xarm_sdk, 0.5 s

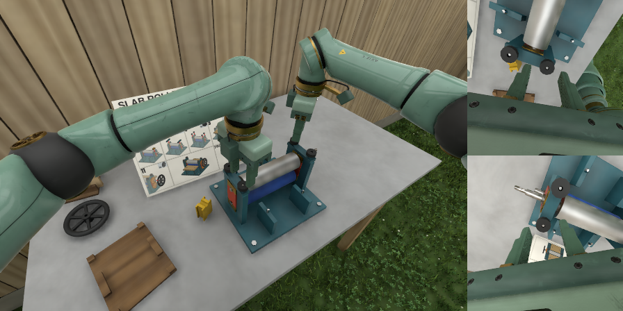R 618 -234 201, 0 -1 -100, -87 49 -1, 44. L 475 -59 203, 1 -1 -100, -84 -55 0, 44. Base. Head -6 43. Camera 155 -8 562, 73 -7 -68, -10 -100 0
right.set_servo_cartesian([618.2, -234.4, 201.4, -179.6, -0.3, -119.4])
right.set_gripper_position(343)
left.set_servo_cartesian([475.4, -59.2, 202.5, 180.0, -0.8, -56.8])
left.set_gripper_position(341)
base.move(0.0, 0.0, 0.0)
head.move(-5.6, 43.1)

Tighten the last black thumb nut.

right.set_servo_cartesian([606.4, -239.6, 210.1, -180.1, -0.3, -59.2])
left.set_servo_cartesian([486.1, -53.5, 210.2, 179.5, -0.5, 3.6])
